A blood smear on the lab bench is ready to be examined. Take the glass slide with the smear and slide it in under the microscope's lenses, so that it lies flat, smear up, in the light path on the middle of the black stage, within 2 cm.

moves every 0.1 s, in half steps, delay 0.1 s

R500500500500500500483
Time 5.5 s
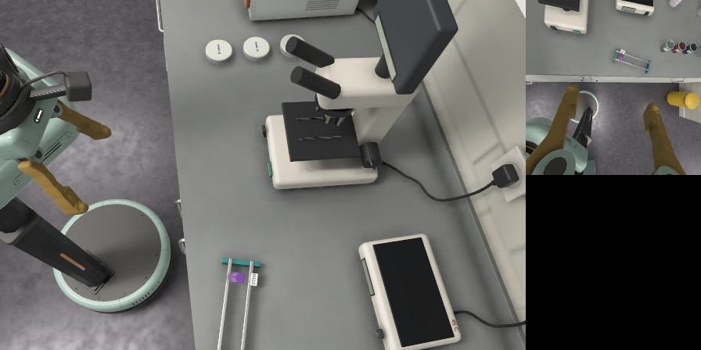C565 R451627308542590488492490401100e397585356

R508512495499500497500
R518530490501500494466
R535552481503500488500
R551572475502500482467
R558584470501500479500
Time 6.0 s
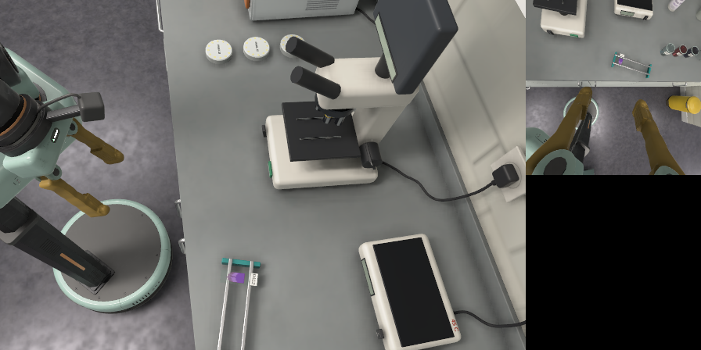C565 R456636305548587489492492401061e399585354

R558586470502500478479
R557586469500500477500
R556588471499502478500
R553590471499502478500
R553590471502502478500
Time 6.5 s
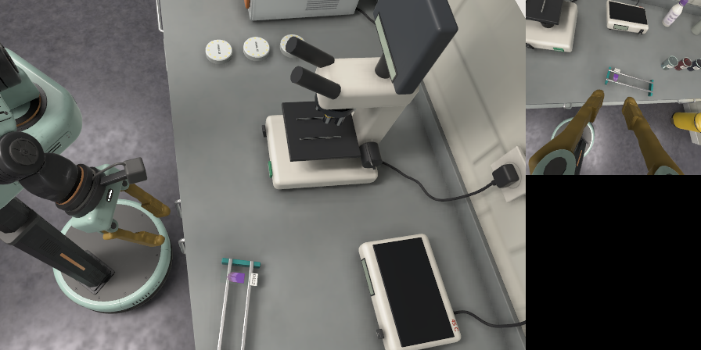C565 R471659297563577491491495401031e407588341

R553590471502502478500
R552592473499500478500
R551592475499500478500
R549592478499502478500
R540580485500502481500
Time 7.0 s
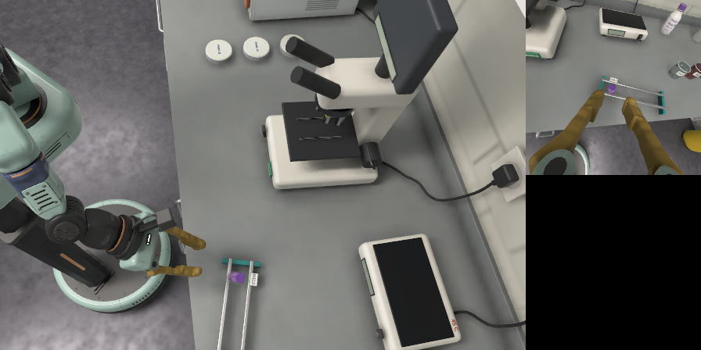C565 R486686290578562492490500400031e423608320

R528562489499502486500
R515536495499502490500
R506512499
hold
hold
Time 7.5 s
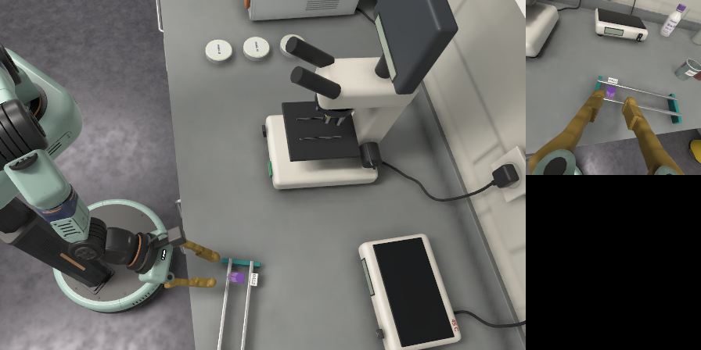C565 R490695289582556491489500401031e426618315

hold
R510518499
R515534498500498500500
R517542499
R514540499
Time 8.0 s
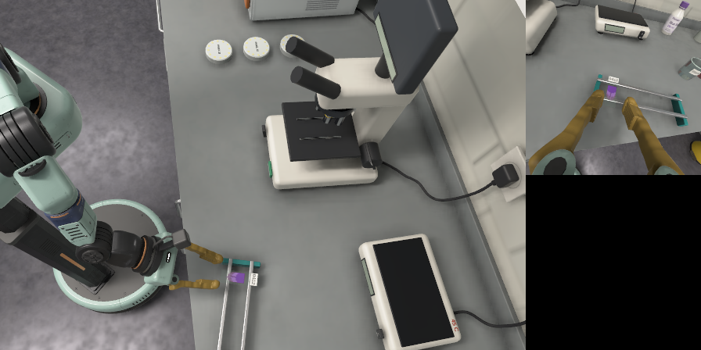C565 R492701289582556492490500401031e428624314

R513536498
R510528499
R506518499
R503510499
hold
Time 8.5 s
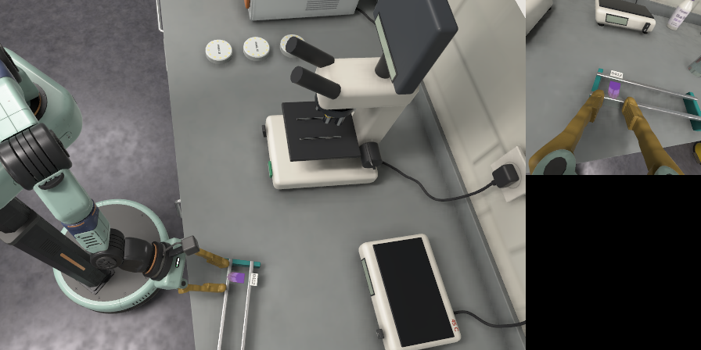C565 R495707288582556492490500401031e430630314

R502502501
hold
R500500500500500500491
hold
hold
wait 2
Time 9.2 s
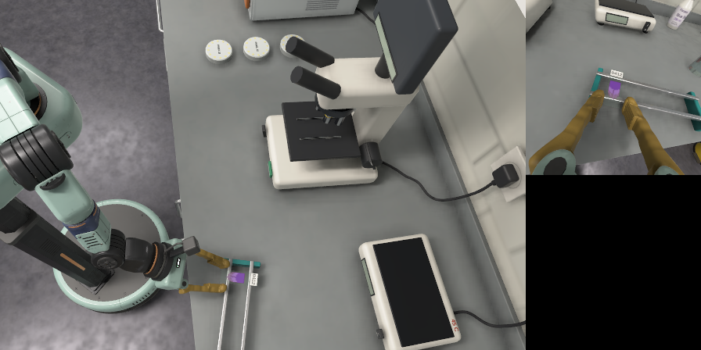C565 R495708288582556492490500401025e430631314

hold
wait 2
R500486504
R499468509500498500500
R502448532500494500500
R504434554500492500500
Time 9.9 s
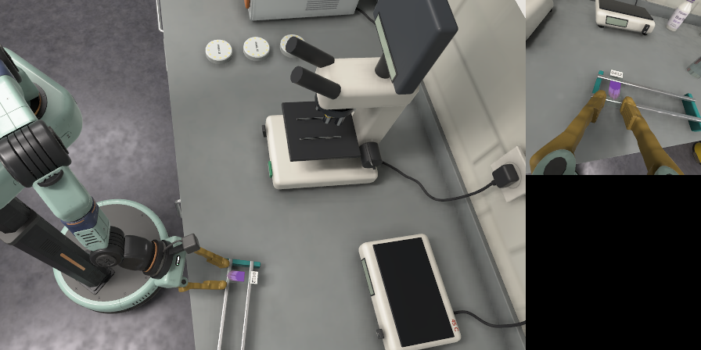C565 R495703290582557492491500400025e430624316

R509436573500490500500
R512444584501490498500
R513454590501490498500
R515460594500490500500
R516466597500490500500
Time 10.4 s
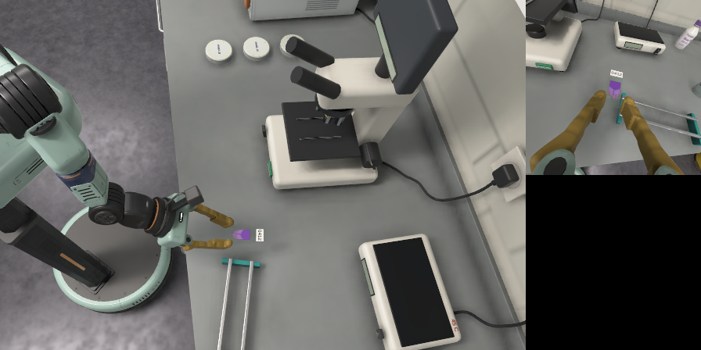C565 R497689308582557497497500400025e431611325

R518470598501490498500
R520472597501490498500
R522474598501490498500
R525478597503490499500
R529482598502490501500
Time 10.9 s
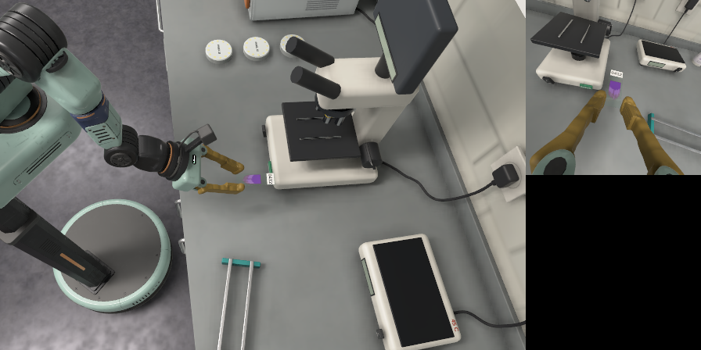C565 R502680336582556504506500400025e433601343

R535486596500490500500
R538488591501490498500
R538494568501492498500
R534498540500494500500
R522500518
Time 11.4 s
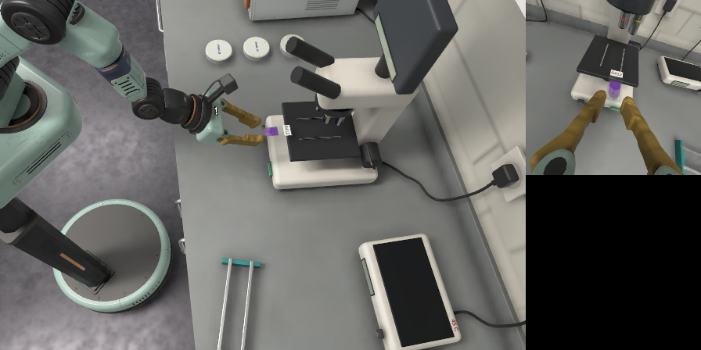C565 R511678357582557510513500401025e436602353

R509500505
hold
hold
R515506502
R531512503
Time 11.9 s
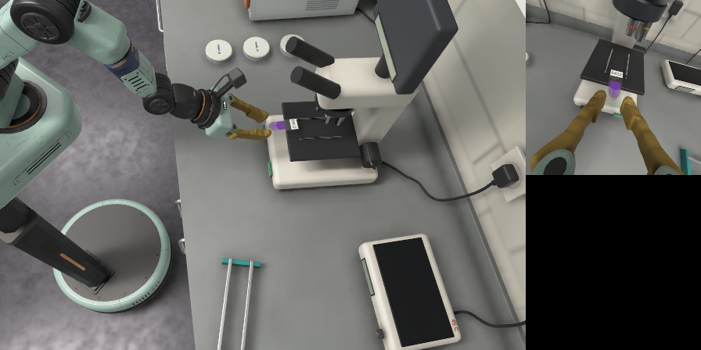C565 R514678358582557511514500401025e437602354

R539516505
R538516507
R530512504
R522510502
R513508501
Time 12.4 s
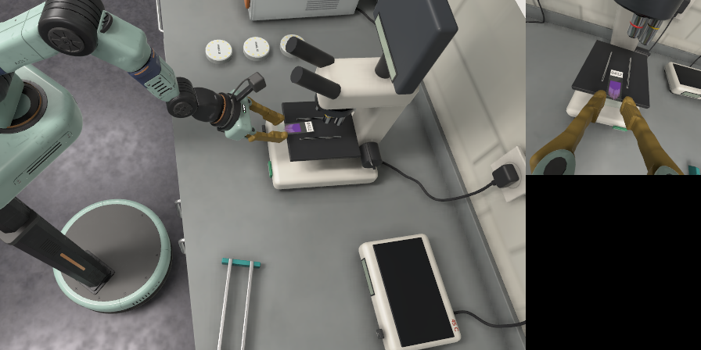C565 R523682359582557511514500401025e442608354

R508506502500500500510
R503502502500500500509
hold
hold
hold
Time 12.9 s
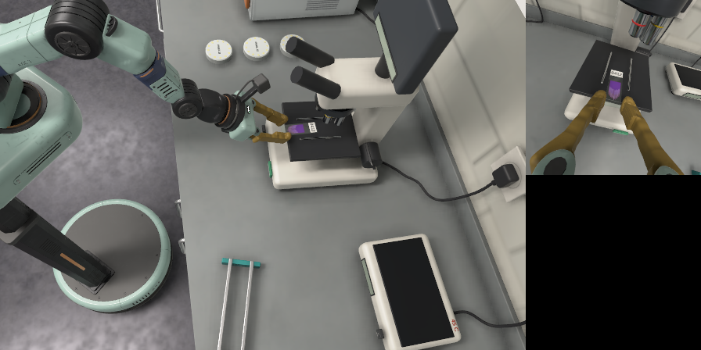C565 R524683360582557511514500401027e443610355

hold
hold
hold
R485500498500502500506
R466498493500502500540
R449490492500500500540
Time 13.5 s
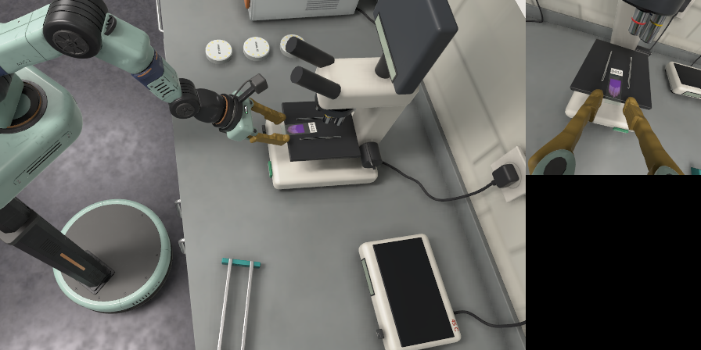C565 R521683359582557511513500401036e442608354

R437484492500500500540
R441480492500500500540
R454482495500500500524
R474490496
hold
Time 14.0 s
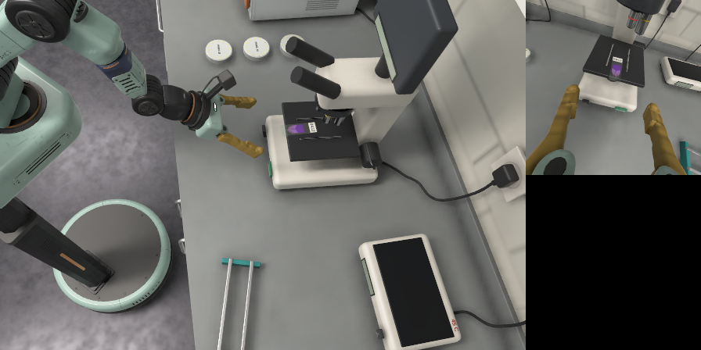C565 R508678358582556510513500401100e436601353

R502500501
hold
hold
hold
hold
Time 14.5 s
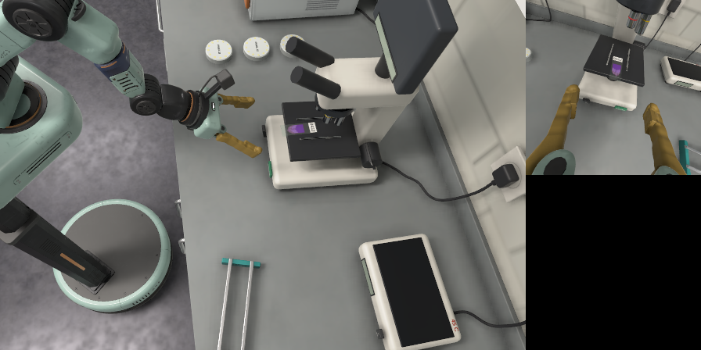C565 R508678358582556511513500401100e435600353

hold
hold
hold
hold
hold
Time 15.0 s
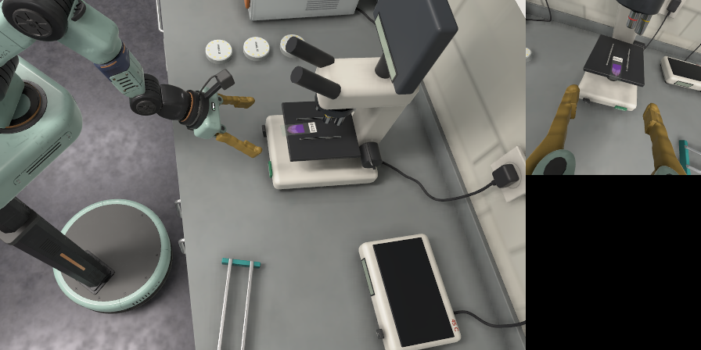C565 R508678358582556511513500401100e435600353

done
